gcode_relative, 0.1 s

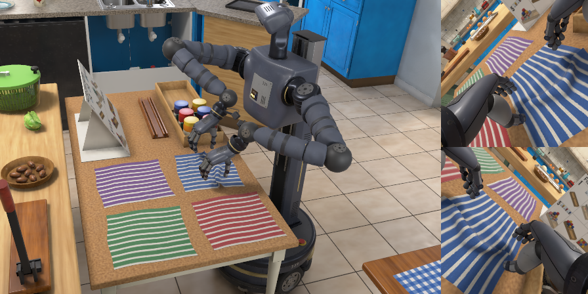R 395 15 48, 3 2 -100, 100 -10 2, 59, tips 15 10 125, 21 84 125, 4 83 125, -12 82 122, -28 86 110. L 451 191 46, 0 -3 -100, -86 51 -2, 58, tips 15 -10 125, 21 -83 125, 4 -83 126, -12 -83 122, -27 -86 109. Base. Camera 1258 1371 1035, -49 -70 -52, -84 54 5

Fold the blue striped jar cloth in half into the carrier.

T1 G91 G1 X0.2 Y-0.4 Z-0.4 A0.4 B-0.2 C-0.9 S59.7
T2 G91 G1 X0.3 Y-0.2 Z-0.6 A-0.3 B0.1 C0.9 S60.1
